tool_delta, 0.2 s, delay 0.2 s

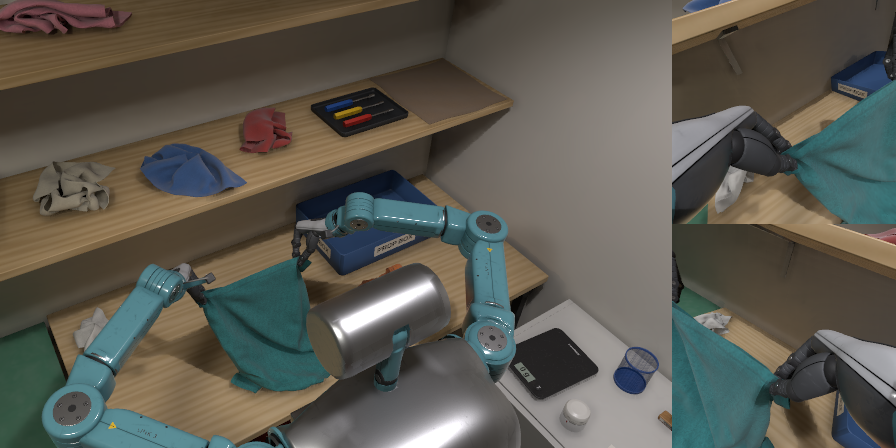R -50 1030 1069, -30 92 -25, -65 -1 76, 0, tips 15 39 125, 22 50 126, 8 50 125. L -264 1029 935, 35 92 16, 40 0 -92, 0, tips 14 -40 125, 21 -52 126, 3 -49 127. Base. Camera 1311, 3 65 76, 100 -4 0

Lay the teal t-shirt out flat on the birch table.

R481511512501499499500t505538480i497475487m497489494 L501486521500498500500t506462481i498523488m503514492 B500500500
